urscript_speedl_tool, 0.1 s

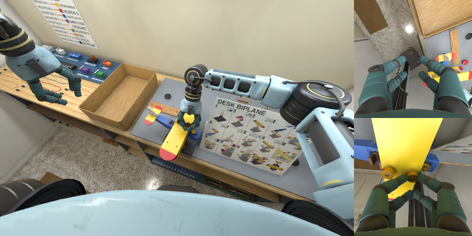R 47 481 265, -9 92 -39, 97 0 -23, 17, tips 18 -16 131, 19 16 131, -19 6 127, -19 -5 127. L -330 276 263, 0 100 0, 66 0 75, 26, tips 19 21 131, 19 -21 131, -19 -21 131, -19 21 131. Base. Head 5 57. Camera 692, 0 84 54, 100 0 0

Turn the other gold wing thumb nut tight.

speedl(in_tool([0.003, -0.010, -0.001, 0.32, 0.02, 0.74]), a=5) # right
rq_move(251) # right
set_thumb([0.000, 0.000, 0.000]) # right
set_index([0.000, 0.000, 0.000]) # right
set_middle([0.000, 0.000, 0.000]) # right
set_ring([0.000, 0.000, 0.000]) # right
speedl(in_tool([0.000, 0.000, 0.000, 0.00, 0.00, 0.00]), a=5) # left
rq_move(195) # left
set_thumb([0.000, 0.000, 0.000]) # left
set_index([0.000, 0.000, 0.000]) # left
set_middle([0.000, 0.000, 0.000]) # left
set_ring([0.000, 0.000, 0.000]) # left
set_base([0.000, 0.000, 0.00])
set_head([0.00, 0.00])
